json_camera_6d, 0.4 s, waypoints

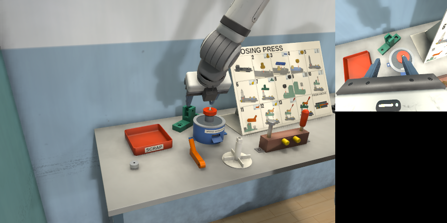R 96 -32 737, -8 45 89, 99 -8 13, 59. Camera 408, 0 -91 -40
{"arm": {"position": [0.096, -0.032, 0.737], "rotation": [-0.127, -0.891, 0.435, 0.989, -0.079, 0.126], "gripper": 0.059}}

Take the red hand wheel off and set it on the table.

{"arm": {"position": [0.132, -0.043, 0.762], "rotation": [-0.044, -0.950, 0.310, 0.998, -0.024, 0.066], "gripper": 0.059}}
